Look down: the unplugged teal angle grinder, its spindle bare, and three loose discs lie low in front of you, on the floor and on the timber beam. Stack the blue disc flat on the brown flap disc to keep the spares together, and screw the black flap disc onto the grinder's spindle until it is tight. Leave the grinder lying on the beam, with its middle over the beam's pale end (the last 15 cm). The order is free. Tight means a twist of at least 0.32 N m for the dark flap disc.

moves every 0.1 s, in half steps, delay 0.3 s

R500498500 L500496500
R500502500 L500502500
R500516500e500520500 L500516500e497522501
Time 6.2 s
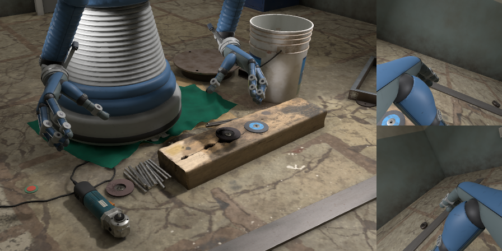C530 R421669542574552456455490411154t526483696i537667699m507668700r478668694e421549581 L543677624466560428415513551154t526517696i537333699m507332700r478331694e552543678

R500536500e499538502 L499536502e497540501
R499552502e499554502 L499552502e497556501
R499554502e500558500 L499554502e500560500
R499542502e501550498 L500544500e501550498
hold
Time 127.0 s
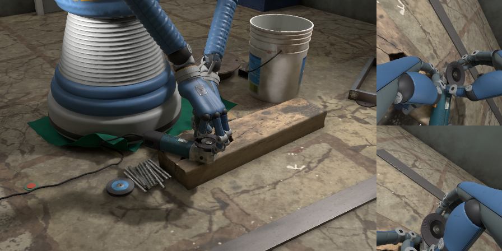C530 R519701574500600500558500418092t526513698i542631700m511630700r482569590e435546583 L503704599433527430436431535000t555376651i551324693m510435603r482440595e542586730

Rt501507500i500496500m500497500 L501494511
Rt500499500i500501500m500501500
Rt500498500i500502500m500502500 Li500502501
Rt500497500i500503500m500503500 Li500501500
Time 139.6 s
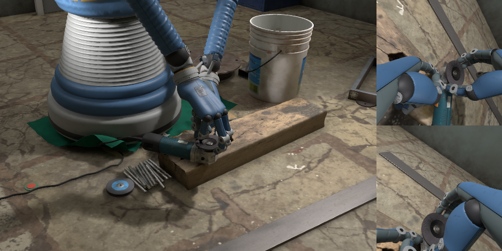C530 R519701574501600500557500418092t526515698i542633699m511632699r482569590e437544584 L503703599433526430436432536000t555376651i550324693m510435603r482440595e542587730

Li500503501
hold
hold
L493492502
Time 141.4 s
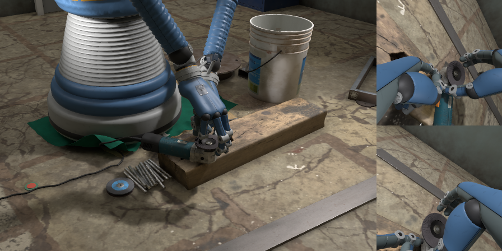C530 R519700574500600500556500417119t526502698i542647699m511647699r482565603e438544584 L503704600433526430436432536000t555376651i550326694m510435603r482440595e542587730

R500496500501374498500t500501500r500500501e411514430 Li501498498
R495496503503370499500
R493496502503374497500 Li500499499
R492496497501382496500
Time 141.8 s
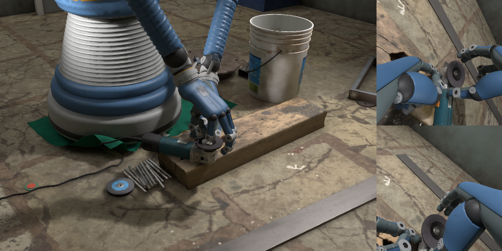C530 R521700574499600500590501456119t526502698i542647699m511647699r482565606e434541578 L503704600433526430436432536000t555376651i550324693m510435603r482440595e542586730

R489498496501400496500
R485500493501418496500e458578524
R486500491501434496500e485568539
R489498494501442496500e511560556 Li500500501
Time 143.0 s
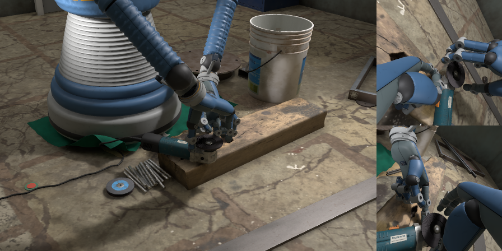C530 R519701574500600501585500553119t526502698i542647699m511647699r482565607e425560586 L503704600434526430436432536000t555376651i550324694m510435603r482440595e542586730

Rt500512500i500487500m500488500
Rt500511500i500487500m500488500 Li500501499
Rt500510500i500494500m500490500
Rt500497500i500500501m500495500
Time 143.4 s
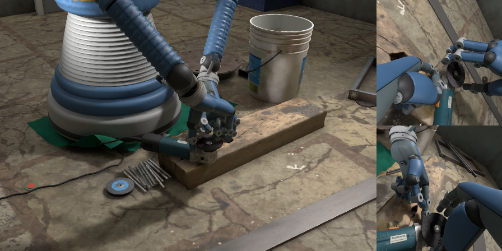C530 R520701574500600500585500553098t526512698i542635699m511636699r482565607e426560586 L503704600434526430436432536000t555376651i550324694m510435603r482440595e542586730

Rt500501500i500498500m501500500 Li500501500
R497494503500498500500t501512500i499493500m500496499r500500497 Li500502501
Rt501524499i499488499m500491498r500500495 Li500503501
Rt502528498i499486499m499488498r500500495
Rr500500495
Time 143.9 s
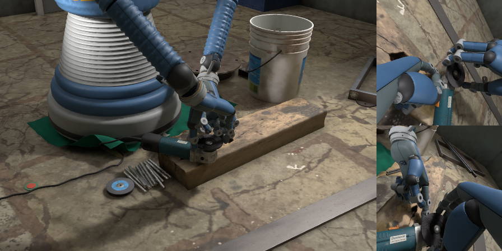C530 R520701574500600500585500553094t526512698i542633700m511632700r482565606e426560586 L503704600433526430436432536000t555376651i550325693m510435603r482440595e542586730

Rt502528498i499484499m500486498r500500495 L494492494i500501501
Rr500501495 L490490486
Rr500501496 L489488484i500500501
Rm500487498r500501496 Li500499500
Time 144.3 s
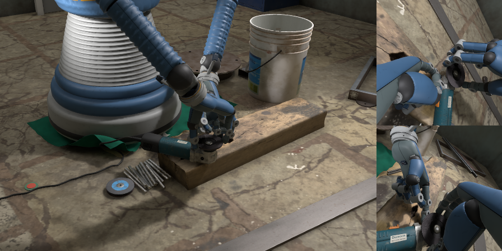C530 R520701574500600500584500554092t526514698i542632700m511631699r482565599e426560586 L503704600433526430436432536000t555376651i550327693m510435603r482440595e542586730

Rr500501496 Li501498500
L491490495499502502500
R497494503500512500500r500502497 L493490496i502497499
R497494503500528500500 Li502497499
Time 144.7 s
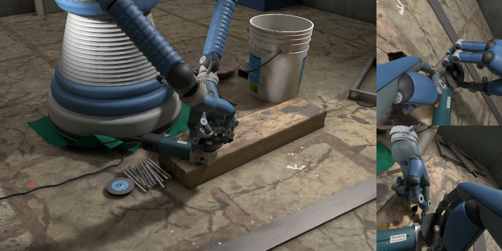C530 R520701574500600500584500554092t526513698i542631700m511630699r482566593e426560586 L503703598434527430435432535000t555376651i549326694m510435603r482440595e541587730

R497494503500542500500
R499494504501556498500
R499494504501568498500 Li502498499
R499494504501576498500
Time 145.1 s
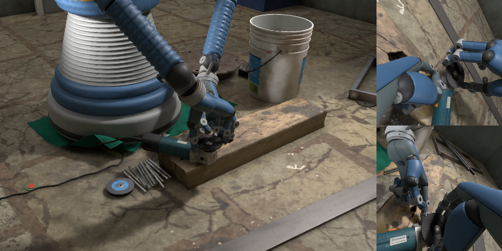C530 R520701574499600500589501545092t525513698i542631700m511630699r482568590e423557581 L502703598434526430436432535000t555376651i550324694m510435603r482440595e541587730

R499494504501580498500t504529498i498486499
R499494504501582498500
R499494504501582498500
R499494504500582500500e560466522
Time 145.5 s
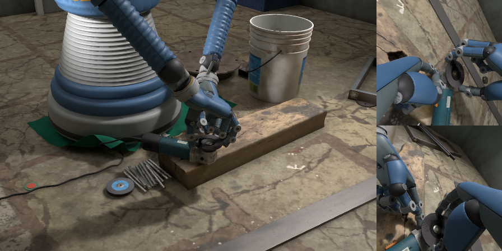C530 R520701574500600500600500510092t524513698i542631700m511630699r482568590e420550573 L502703598434526430436431535000t555376651i550324693m510435603r482440595e541587730

R497494501500582500500
R497494501499582502500t506529498 Li502499499
R496494501499582502500
R497494501499582502500
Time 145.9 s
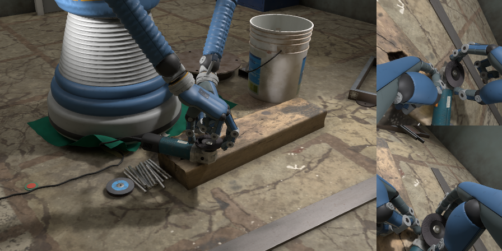C530 R520701574501600501592500462092t524513698i542631700m511631700r482568590e427543574 L503704598434526430436431535000t555376651i550324693m510435603r482440595e541587730

R497494503499582502500
R499494504499566502500 Li502500500
R498494506
hold
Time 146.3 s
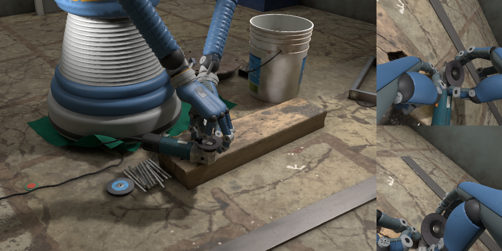C530 R519701573501600501572500430092t526513698i542631700m511630700r482568590e433544579 L502704598434526430436431535000t555376651i550324693m510435603r482440595e541587730

R500494506499506502500 Li501500500
hold
R501494504
hold
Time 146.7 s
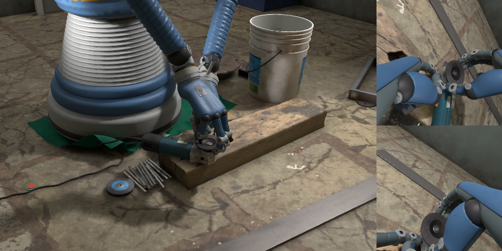C530 R519701573500600500558500418092t527514698i542632700m511631700r482568590e436545583 L502704598434526430436431535000t555376651i551324693m510435603r482440595e541587730

Li501501501
hold
L495492503
Rt503526498i499486499m500489498 L497494509
Rt501512500i500494500m500495499 L498496512
Rt500499500i500501500m500501500
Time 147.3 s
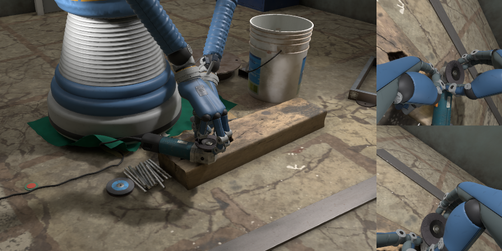C530 R519701573500600500558500418092t527514698i542632700m511631700r482568590e436545583 L503704598434526430436431535000t555376651i550324694m510435603r482440595e541587730

Rt500498500i500502500m500501500
Rt500497500i500502500m500502500 L497492501
Rt500496500i500503500m500503500 Li499500500
Rt500491500i500510500m500512500r500498505
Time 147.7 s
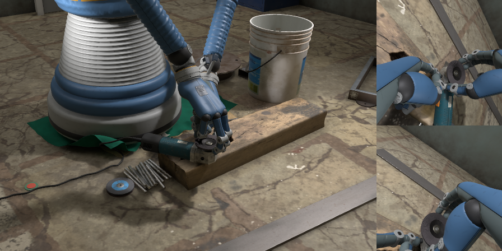C530 R519701574500600500558500418096t526512698i542634700m511633700r482568590e436545583 L503704600434526430436432535000t555376651i551324694m510435603r482440595e542587730

Rt500491500i500513500m500516500r500498508
Rt500495500i500509500m500511500r500498509
Rm500503500r500499509
Rm500499500r500499508 Li500501499
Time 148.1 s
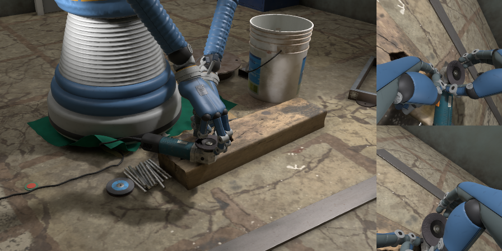C530 R519700574500600500558500418118t526503698i542646700m511648700r482566597e436545583 L503704600433526430436432536000t555376651i550324693m510435603r482440595e543586730

R501496498500470500500r500499505
R504496499500430500500e473488466
R504496499500392500500r500500501
R501498503501370498500e427508442 Li500500501
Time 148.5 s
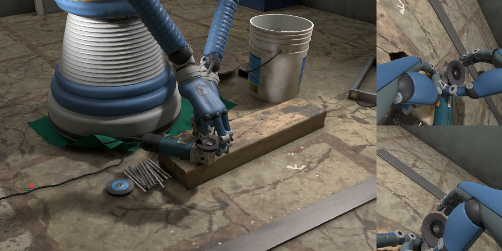C530 R519700574500600500559500419120t526502698i542648700m511648700r482565605e436545583 L503704600433526430437432536000t555376651i550325693m510435603r482440595e543586730

R497496503503368499500
R491496501503374499500 Li500501501
R488496498501386498500
R487498496501404498500 Li499500500
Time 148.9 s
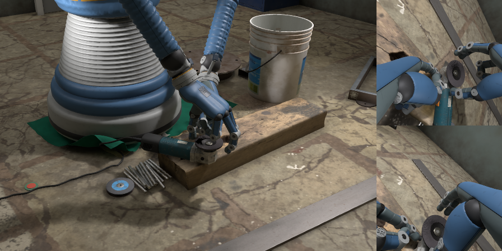C530 R521700574499600500594501466120t526502698i542648700m511648700r482565606e430543576 L503704600433526430437432536000t555376651i550325693m510435603r482440595e543586729

R485500493501422496500e460578527 Li500499500
R487500494501438496500
R491500497501444496500
R496498501501448496500
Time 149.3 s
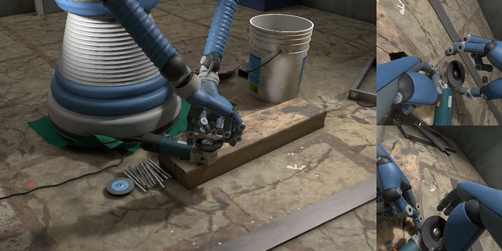C530 R520700574498600499597502526120t526502698i542648700m511648700r482565606e422551575 L503704600433526430436432536000t555376651i550324693m510435603r482440595e543586729

R497498501501458498500
hold
R497496503500488500500
hold
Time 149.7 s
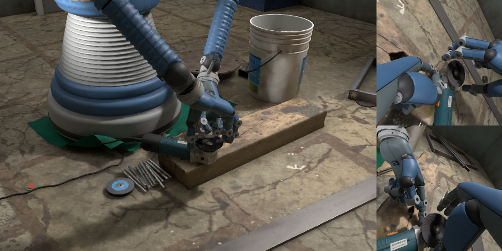C530 R520700574500600500587500549120t526502698i542648700m511648700r482565606e424558582 L503704600433526430436432536000t555376651i550324694m510435603r482440595e543586730

hold
Rt500499500i500501500
R497496501t500507500i500493500m500491500
Rt500510500i500490500m500488500
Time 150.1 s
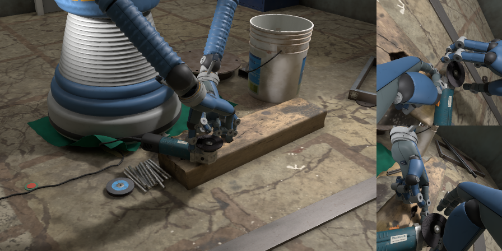C530 R520701574500600501584499554120t526502698i542648700m511648700r482565606e426560586 L503704600433526430436432536000t555376651i550324694m510435603r482440595e543586729

Rt500510500i500490500m500488500
Rt500509500i500490500m500488500
Rt500497500i500490500m500495500
Ri500496500m500495500
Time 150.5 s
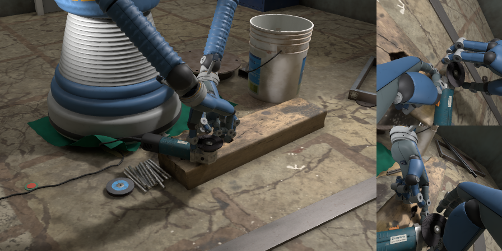C530 R520701574500600500585500553101t526511698i542638700m511637700r482565606e426560586 L503704600433526430437432536000t555376651i550324694m510435603r482440595e543586729

Rt500504500i499500500m500497499 Li501500499
Rt501517499i499495499m500492498r500500496
Rt501527498i499490499m500488497r500500495
R497492501t501527498i499488499m500487497r500500495
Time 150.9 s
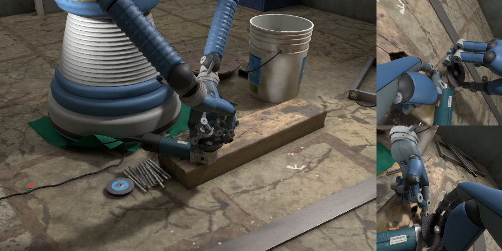C530 R520701574500600500585500553096t526509698i542632700m511631700r482565606e426560587 L503704600433526430437432536000t555376651i550324693m510435603r482440595e543586729

Rt501528498i499485499m500483497r500500495 L496494494i499501501
Rr500500495 L494492487e492504493
Rr500501496 L493490483e490504492
Rm500484497r500501496
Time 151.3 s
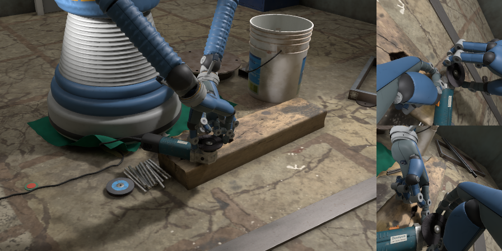C530 R520701574500600500585500553092t527513698i542631700m511630699r482565600e426560587 L503704600433526430437432536000t555376651i551324693m510435603r482440595e543586729

R497492503r500501496 Li501500500
Rt500529498r500501496
R499492504500508500500
R499492504500524500500i499487499r500502498 L495490496498502499500
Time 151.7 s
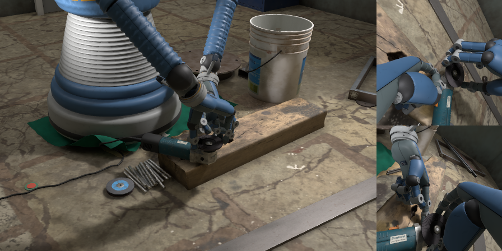C530 R520701574500600500585500553092t527512698i542630700m511630700r482566594e426560587 L503703598433526430436432535000t555376651i549325693m510435603r482440595e541587730

R499492504500538500500 Li502499500
R499492504500552500500
R499492504501564498500 Li502498500
R499492504501572498500
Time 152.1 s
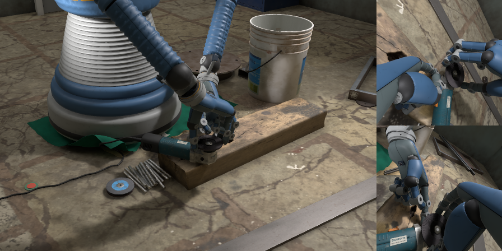C530 R520701574499600500589501546092t525512698i542630700m511629699r482568591e423558582 L503703598433526430436432535000t555376651i549325694m510435603r482440595e541587730

R499492504501578498500
R499492504501580498500 Li502497498
R499492504501582498500t504530498r499501499
R497492501500582500500
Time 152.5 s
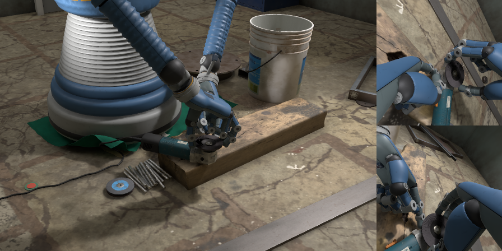C530 R520701574500600500599500512092t524512698i542630700m511630700r482568591e420550573 L503703598433526430436432535000t555376651i550325694m510435603r482440595e541587730

R496494501500582500500e558474528 Li502499499
R496494501499580502500
R496494501499580502500
R497494503499580502500 Li502500500
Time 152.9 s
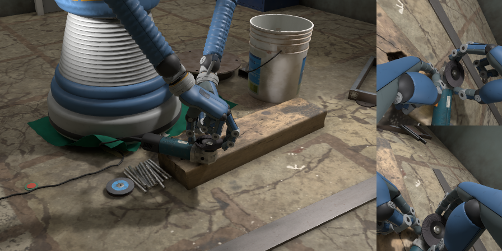C530 R520701574501600500595499469092t524512698i542630700m511630700r481569590e427543574 L503703598433526430436432535000t555376651i550323693m510435603r482440595e541587730

R497494503499580502500t505529498
R496494505499568504500 Li502500501
R498494506501546504500e522516535
L497492503
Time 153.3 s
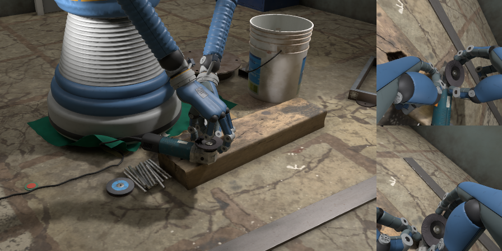C530 R519701573502600500574499433092t525512698i542630700m511630700r481569590e433544579 L502703598433526430436431535000t555376651i550323692m510435603r482440595e541587730

L499496510
R500494506t501515500i499493500m500492499 L499496515
Rt499500500i500499500m500499500
Rt499498500i500501500m500501500 Li501499499
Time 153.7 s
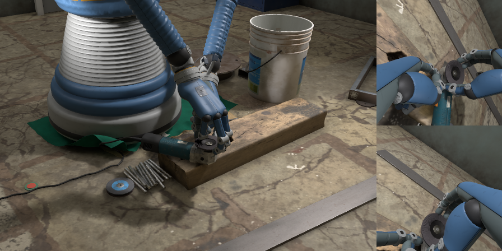C530 R519701573500600499559499419092t527513698i542631700m511630700r481569590e435545583 L503704599433526430436432535000t555376651i551324694m510435603r482440595e541587730

Rt500497500i500502500m500502500
Rt500497500i500503500m500503500
Rt500493500i500510500m500511500r500498504 Li500501500
Rt500490500i500515500m500517499r500498508
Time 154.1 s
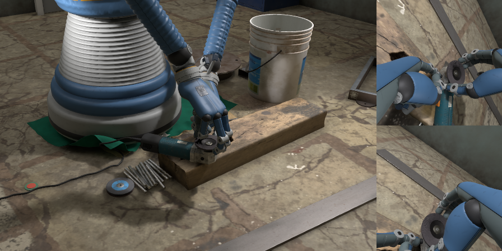C530 R519701574500600500559500419097t526510698i542633700m511633700r481569590e436545583 L503704600433526430436432536000t555376651i551323693m510435603r482440595e542586730

Rt500495499i499511499m500512499r501498508 Li499501500
Rm500504500r501499509
Rt500501500r501498507
R501496498501478498500m500499500r500498506
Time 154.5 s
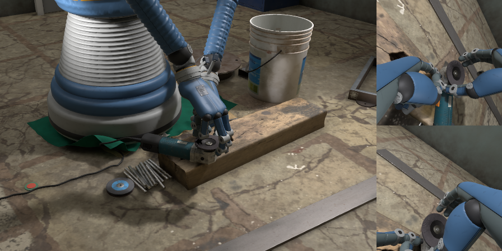C530 R519701574500600500559500419120t526502698i542647700m511648699r481567598e436545583 L503704600433526430436432536000t555376651i551324693m510435603r482440595e542586730

R503496499501438498500i500499501 Li500501501
R503496499501400498500r500500502e463484454
R499496502500374500500r500500501e435502442
R496498507500368500500
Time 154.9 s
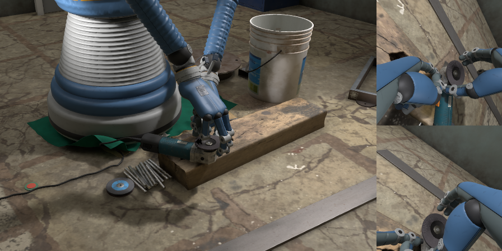C530 R520700574500600500566500425119t526502698i541648699m511647700r482565605e435544582 L503704600433526430436432536000t555376651i550324693m510435603r482440595e542586730

R492496504501376498500 Li499501500
R491496501501384498500
R487498496501402498500
R485500495501420498500
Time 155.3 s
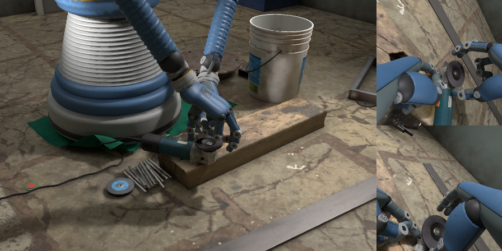C530 R521700575499600500598501480119t526502698i541647700m511647700r482565606e427544574 L503704600433526430436432536000t555376651i550325693m510435603r482440595e542586730

R485500493503436497500 Li500499500
R489500496503444497500 L497494501
R494500498501448496500
R495498503501456498500 Li501500500
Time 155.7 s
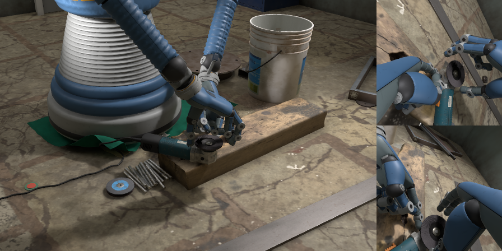C530 R520700574499600499596502528119t526502698i541647700m511647700r482565606e421553576 L503704600433526430436432536000t555376651i549325693m510435603r482440595e542586730

R496498505501470498500
hold
hold
hold
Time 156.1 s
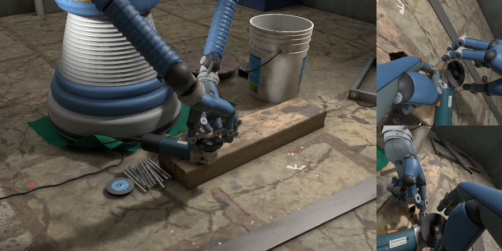C530 R520701574500600500586500552119t526502698i541647700m511647700r482565606e424560584 L503704600433526430436432536000t555376651i550325693m510435603r482440595e543586730

R499494502 L498496499
Rt500507500i500495500m500492500
Rt500511500i500490500m500488500
Rt500511500i500490500m500488500
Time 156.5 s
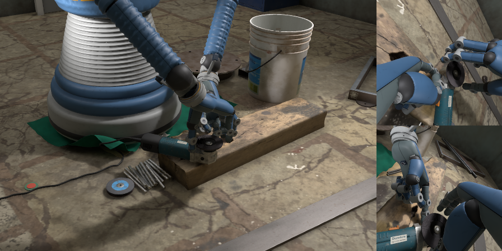C530 R520701574500600501584499554119t526502698i541647700m511647700r482565606e426561587 L503704600433526430436432536000t555376651i550325693m510435603r482440595e543586730

Rt500510500i500490500m500488500 Li501499500
Rt500497500i500490500m500495500
Ri500496500m501500500
Rt501508500i500499499m500497499r500500499
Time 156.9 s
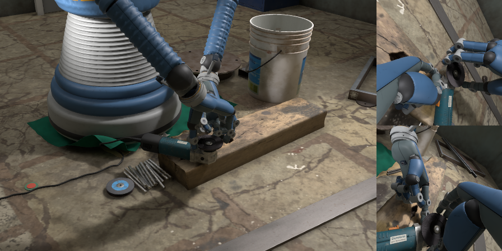C530 R520701574500600500584500554096t526512698i541635700m511633700r482565606e426561587 L503704600433526430436432536000t555376651i550324693m510435603r482440595e543586730

Rt501521499i500495499m500491498r500500495
Rt502530498i499489499m499487498
Rt501527498r500500495
R499492504t501528498i499485499m500484498r500500495 L495492496
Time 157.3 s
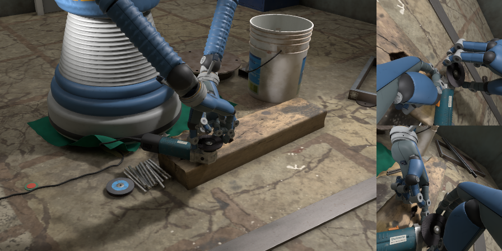C530 R520701574500600500584500554093t527513698i542633700m511631699r482565604e426561587 L503704600433526430436432536000t555376651i551324693m510435603r482440595e543586730

L494490487i500500499
Rr500501496 L493488483
Rt501529497r500501496
hold
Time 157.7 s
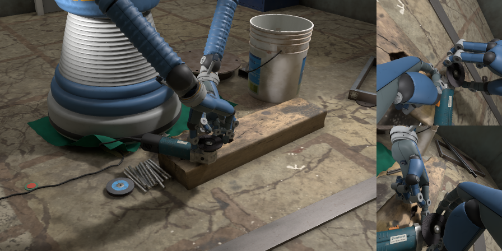C530 R520701574500600500585500553092t527513698i542631700m511630700r482565598e426561587 L503704600433526430436432536000t555376651i550324693m510435603r482440595e542586730

R497492503500500500500i499487499r500501496 Li501501501
R499494504500506500500
R499494504500522500500m500486497r500502497
R499494504500536500500
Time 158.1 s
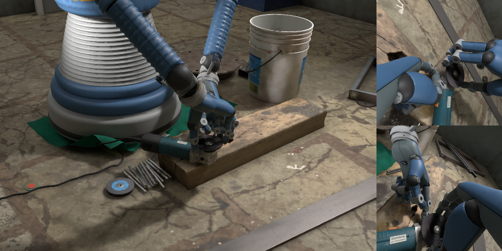C530 R520701574500600500585500553092t526512698i542631700m511630700r482566592e426561587 L503703598433526430436431535000t555376651i549325693m510435603r482440595e542587730

R499492504500550500500 L493490496i502500500
R499492504500562500500
R499492504500572500500
R499492504501578498500 Li502500500
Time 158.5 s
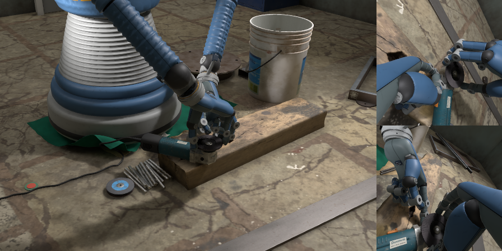C530 R520701574500600500591500541092t526512698i542630700m511629699r482568590e421557580 L503703598433526430436431535000t555376651i549325693m510435603r482440595e541587729

R499492504501580498500
R497494503503580499500e551450504
R497494501502580501500e561458518 Li502500500
R496494499501580503500
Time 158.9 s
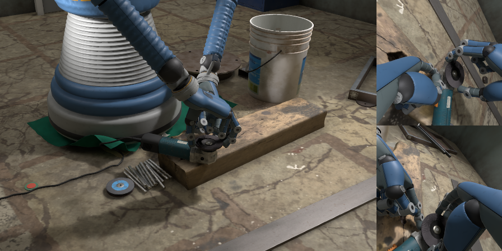C530 R520701574500600500600500503092t524512698i542630700m511629699r482568590e421549573 L503703598433526430436431535000t555376651i550324693m510435603r482440595e542587729

R496494499499580502500t505530498r500501500
R496494501499580502500e556492542
R497494503499580504500 Li502500500
R497494503499582504500e544514551
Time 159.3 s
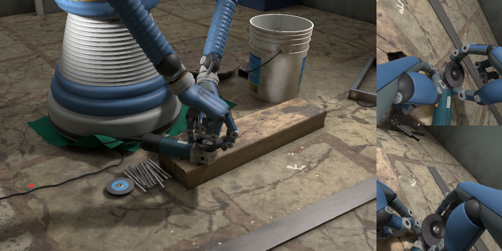C530 R520701574501600501592499462092t524512698i542630700m511630699r482568590e428543575 L503704598434526430436431535000t555376651i550324693m510435603r482440595e541587730

R498494506499572504500
R498494506501550504500
hold
R500494506501510503500
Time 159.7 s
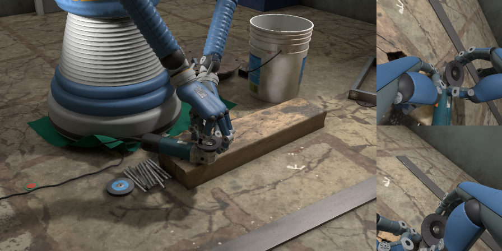C530 R519701573502600500568499427092t525512698i542630700m511630699r482569590e434544580 L503703598433526430436431535000t555376651i550324693m510435603r482440595e541587729

hold
Li502501500
hold
hold
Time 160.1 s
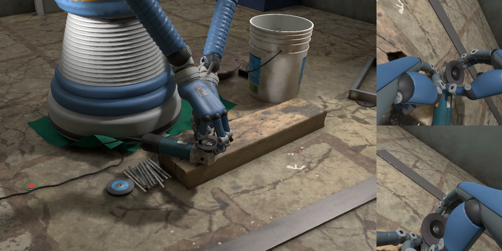C530 R519701573501600499559499419092t526513698i542631700m511630699r482569590e435545583 L503703598433526430436431535000t555376651i550324693m510435603r482440595e542587730

L497492503
Rt503522499i498490499m500489498 L497496509
Rt501507500i499497500m500496500 L499496510
Rt500499500i500501500m500501500 L497494508
Rt499498500i500502500m500502500
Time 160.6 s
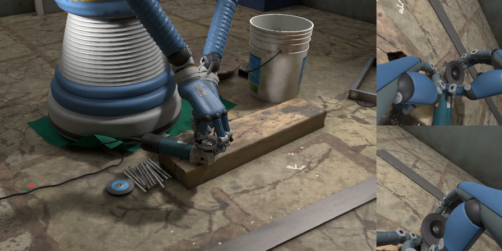C530 R519701573500600499559499419092t526513698i542632700m511631699r482569590e435545583 L503704599433526430436431535000t555376651i551325693m510435603r482440595e542587730

Rt499497500i500502500m500503500
Rt500496500i500503500m500503500
Rt500490500i500513500m500514500r500497507 Li499500500
Rt501492500m500514500r500498508
